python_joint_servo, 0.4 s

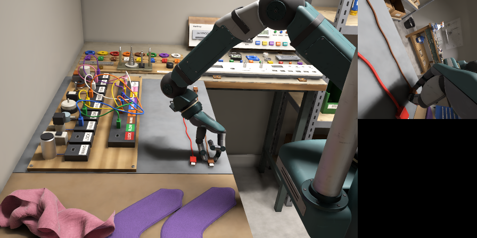R joints -58 48 93 84 139, 255 338 15, -47 0 -88, 0 -100 0, 5, tips 15 31 124, 16 59 125, 6 44 73. Torso joints 626. Base. Camera -565 523 608, 87 -9 -49, -7 -100 6
arm.servo_j([-1.020, 0.838, 1.624, 1.464, 2.421])
arm.gripper.move(0.005)
arm.move_thumb(0.015, 0.031, 0.124)
arm.move_index(0.016, 0.059, 0.125)
arm.move_middle(0.006, 0.044, 0.073)
torso.move(0.626)
base.move(0.000, 0.000, 0.000)

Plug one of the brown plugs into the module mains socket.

arm.gripper.move(0.000)
arm.move_thumb(0.016, 0.037, 0.122)
arm.move_index(0.017, 0.054, 0.123)
arm.move_middle(0.006, 0.044, 0.068)
